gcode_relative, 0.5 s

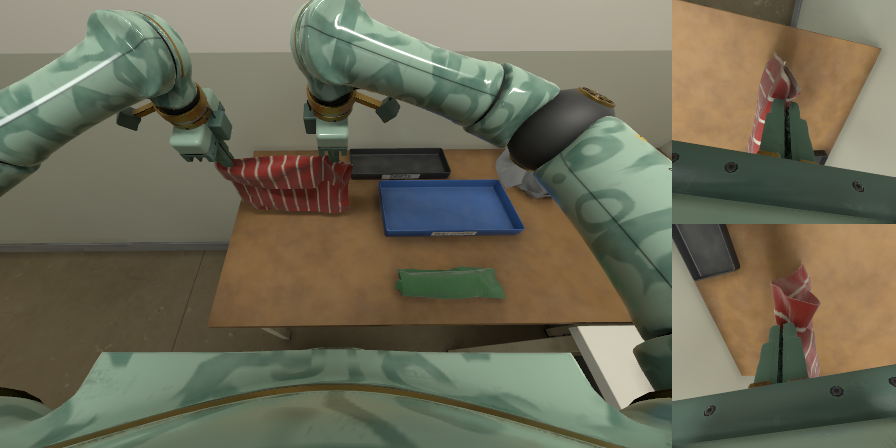R 500 5 237, 24 -1 -97, -97 -1 -24, 1. L 498 227 225, 24 0 -97, 97 -1 24, 2. Base. Head 0 58. Camera 140 0 546, 53 0 -85, 0 -100 0

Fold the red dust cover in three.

T1 G91 G1 X1.0 Y0.1 Z7.9 A0.0 B-0.5 C0.0 S1.4
T2 G91 G1 X0.4 Y0.3 Z7.2 A0.0 B-0.8 C0.0 S4.1
